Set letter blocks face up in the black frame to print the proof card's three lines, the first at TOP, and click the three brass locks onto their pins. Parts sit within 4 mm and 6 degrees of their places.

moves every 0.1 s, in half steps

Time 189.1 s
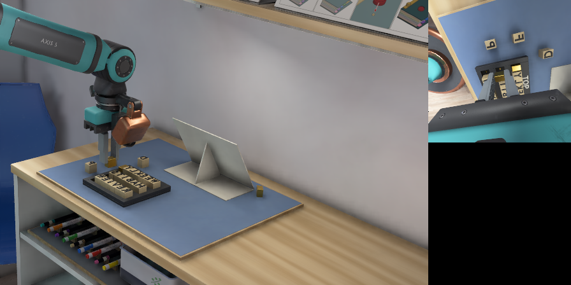C521 R448660624499600501570500571021

R501516499
R500522500
R500526500
R499526499
R499520499
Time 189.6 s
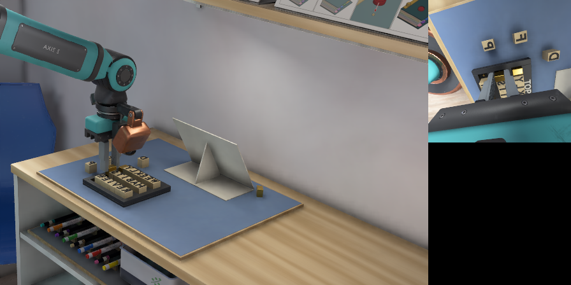C521 R448666624499600500570500571021

R499514499
R499508499
R499506499
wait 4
R499504499
R499510499
R499514499
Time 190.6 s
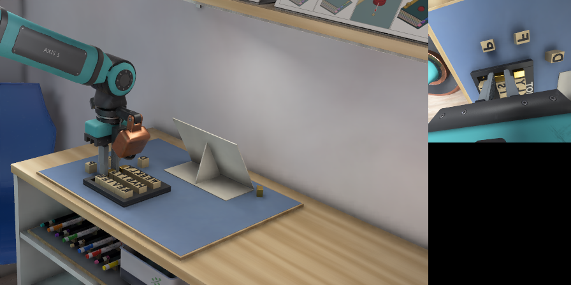C521 R448668624500600501570500571021

R499520499
R499522499501500501500
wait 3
R500512497
R500506497
R500502497
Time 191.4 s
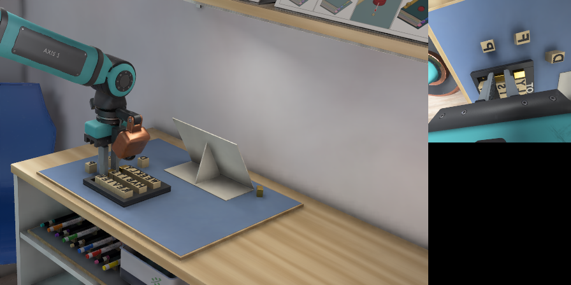C521 R448668625499600501570500571021

R500498497
hold
hold
R500496497
R499494499
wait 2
R500494497500500500510
R500494497500500500508
hold
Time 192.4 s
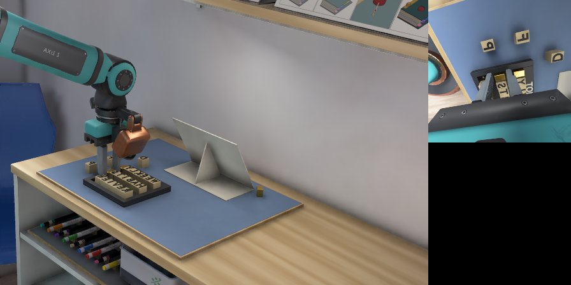C521 R448668624499600501570500571029

hold
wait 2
R499482499
R501466499
R518458490
R544462479501498501504
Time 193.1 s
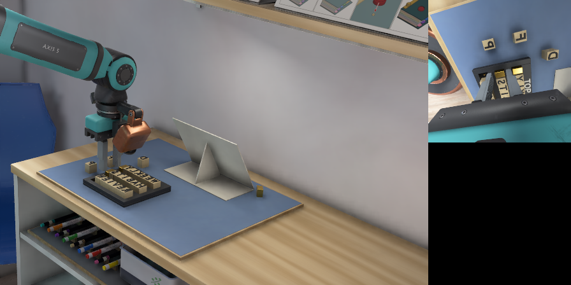C521 R449664624499600501570500572029

R581472460504498504500
R612482446506496506500
R634486435506494506500
R645488431504494504500
R648488430506494503500
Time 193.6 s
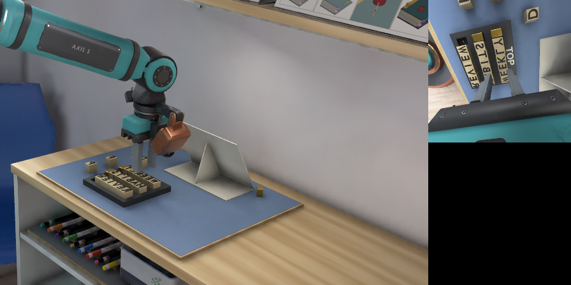C521 R472659613495600505568500574033

R649488429506494503500
R648488429507492505500
R647490431507490505500
R646492443505484503500
R641494463503480503500
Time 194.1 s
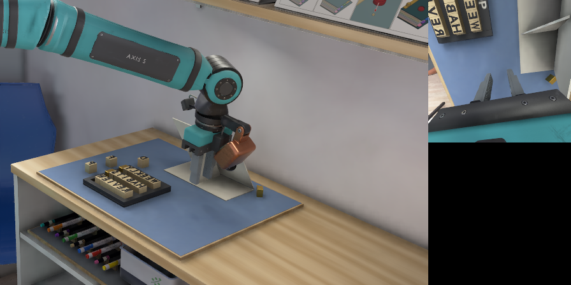C521 R504657599491599509562499578033

R633498507501474502500
R624504550500470500500
R604510581497466499500
R583514592497468499500
R559516582498474501500
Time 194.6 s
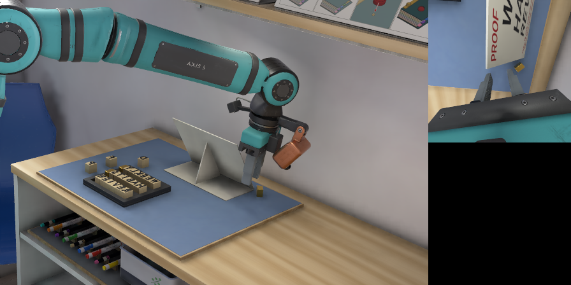C521 R530659608488599506544500590033

R538518560500480500500
R520516535
R508512519
R500506506
hold
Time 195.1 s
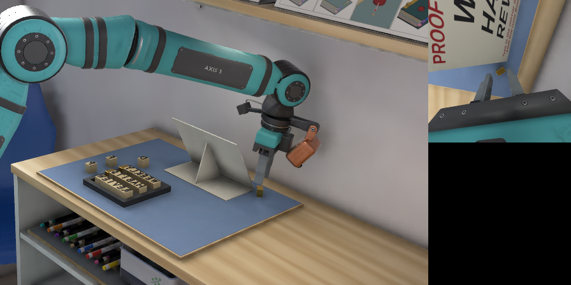C521 R535662616487599505536500593033

R498500501500500500500
hold
hold
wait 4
R496496500
hold
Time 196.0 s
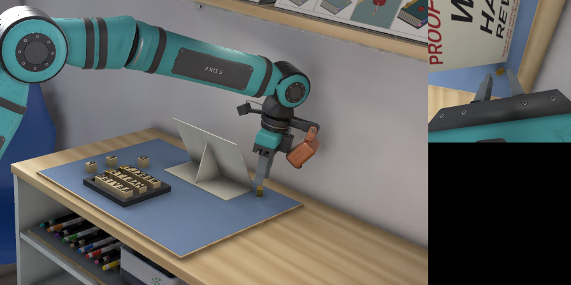C521 R535663616487599505536500593033

hold
hold
R498502501500502500500
R498510501500504500500
R498520501
R498526501
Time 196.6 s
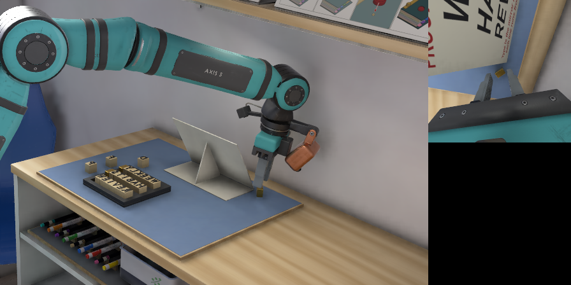C521 R535665617487599505537500593033

R498526501500502500500
R498522501
R498514501
R497508499
hold
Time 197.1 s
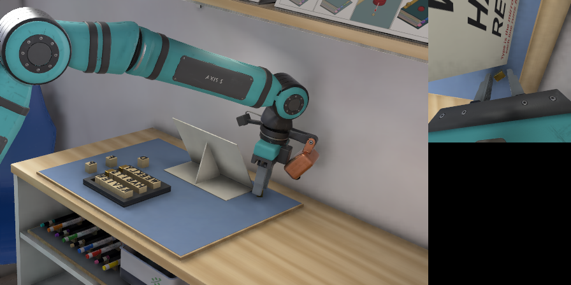C521 R535670617487599505538500592033

hold
hold
R498496501499500498467
hold
hold
hold
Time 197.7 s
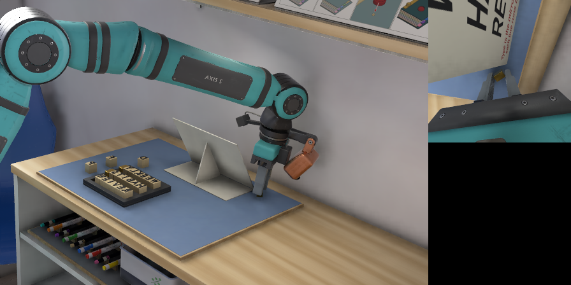C521 R535670617487599505538500593024

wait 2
R497486499
R497472499
R497458499
R495450498
R490450487500510500500
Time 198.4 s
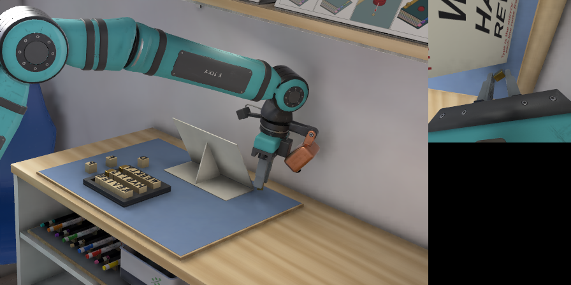C521 R535664616487599505538500593024

R479454470500520500500
R455464443502538499500
R427474424502554499500
R405482415503564501500
R391486420503568501500
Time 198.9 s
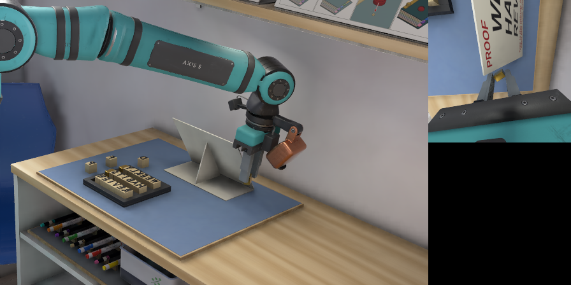C521 R524658605490599510563499578024

R386492453501562502500
R383496489501554501500
R390502526500542503500
R399508542500534503500
R424514540500524504500
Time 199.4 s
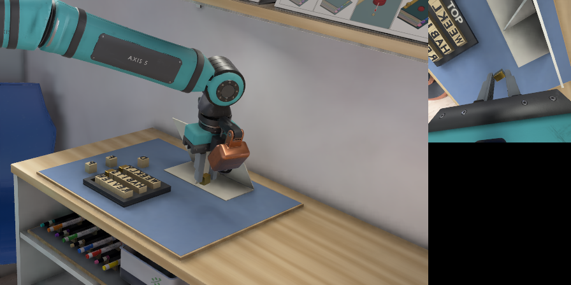C521 R501658602493599514588499548024

R445516529499516502500
R470516516499510502500
R483512507
hold
R497502501
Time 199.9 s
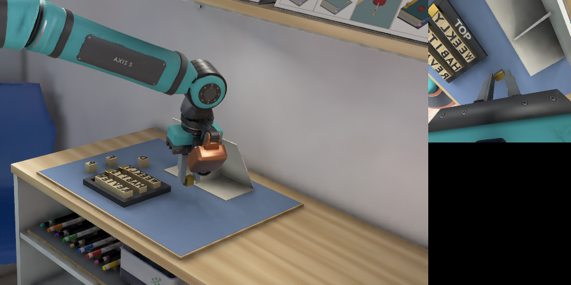C521 R494661606493599514591500541024

hold
hold
R498506499
R497516501498498499500
R497528501
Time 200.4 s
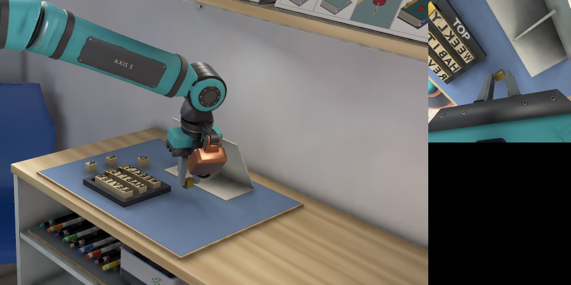C521 R494663607493599514591501541024

R499532502
R498530499
R498524499500500500500
R498516499
hold
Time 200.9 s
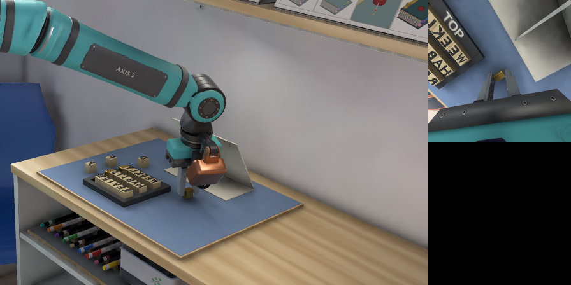C521 R494669607493599513591501542024

hold
hold
hold
R497498501500500500510
R497498501500500500508
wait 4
R498490499
